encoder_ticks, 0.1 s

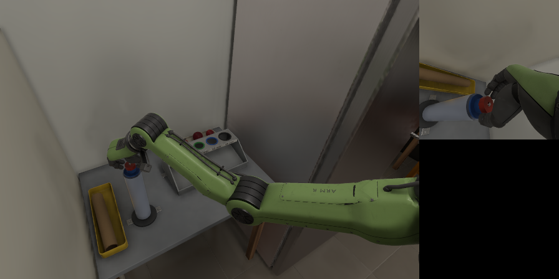R joints 54 5 65 -77 -29, 742 -236 288, 13 -36 -93, 95 33 0, 38, tips 15 20 124, 23 73 125, 6 74 125, -10 40 66. Torso joints 735. Base. Camera 332 137 813, 28 -71 -64, -92 -38 2
2662,2107,2786,1176,1713,38,15,20,124,23,73,125,6,74,125,-10,40,66,735,0,0,2048

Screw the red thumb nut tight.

2662,2107,2786,1176,1714,29,15,25,124,23,69,125,6,69,125,-10,40,66,735,0,0,2048
